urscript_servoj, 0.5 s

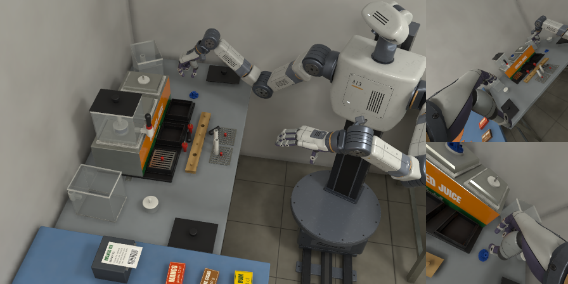R joints -10 38 84 97 22 -94 -2, 153 -782 171, 1 0 -100, 37 -93 0, 16, tips 15 25 124, 15 69 125, 7 44 74, -10 40 66, -21 39 59. L joints 85 7 -42 69 97 -82 -30, 573 -88 458, 0 -36 -93, 0 93 -36, 96, tips 15 12 123, 21 -106 124, 4 -106 125, -13 -107 122, -28 -104 102. Torso joints 620. Base. Camera 1542 194 1527, -59 -35 -73, -52 85 1
servoj([-0.1829, 0.6605, 1.4580, 1.6847, 0.3794, -1.6487, -0.0323]) # right
rq_move(211) # right
set_thumb([0.015, 0.025, 0.124]) # right
set_index([0.015, 0.069, 0.125]) # right
set_middle([0.007, 0.044, 0.074]) # right
set_ring([-0.010, 0.040, 0.066]) # right
set_little([-0.021, 0.039, 0.059]) # right
servoj([1.4751, 0.1282, -0.7318, 1.1984, 1.6887, -1.4264, -0.5319]) # left
rq_move(0) # left
set_thumb([0.015, 0.012, 0.123]) # left
set_index([0.021, -0.106, 0.124]) # left
set_middle([0.004, -0.106, 0.125]) # left
set_ring([-0.013, -0.107, 0.122]) # left
set_little([-0.028, -0.104, 0.102]) # left
set_torso([0.620])
set_base([0.000, 0.000, 0.0000])

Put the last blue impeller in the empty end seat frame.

servoj([-0.2345, 0.5326, 1.5531, 1.5958, 0.4128, -1.4723, -0.1803]) # right
set_thumb([0.015, 0.024, 0.124]) # right
set_index([0.016, 0.069, 0.125]) # right
